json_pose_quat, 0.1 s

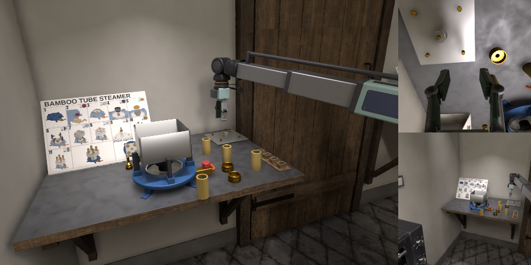R 445 -748 134, 4 0 -100, 0 100 0, 50. Base. Camera 891 293 430, -29 -90 -31, -95 32 -5
{"arm": {"position": [0.445, -0.748, 0.134], "rotation": [0.022, -0.002, 1.000, 0.001], "gripper": 0.050}, "base": [0.000, 0.000, 0.000]}

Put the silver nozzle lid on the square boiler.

{"arm": {"position": [0.408, -0.788, 0.110], "rotation": [0.004, -0.002, 1.000, -0.002]}}
